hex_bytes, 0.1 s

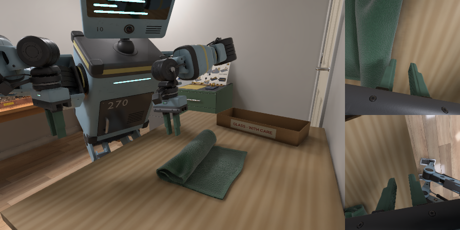R -319 193 499, 0 100 0, -82 0 58, 24. L -7 259 635, 9 99 -5, -81 10 58, 24. Base. Camera 355, -1 30 95, 100 4 0

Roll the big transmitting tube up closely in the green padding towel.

800800800800800800C8080180F88F800800800C77800800800
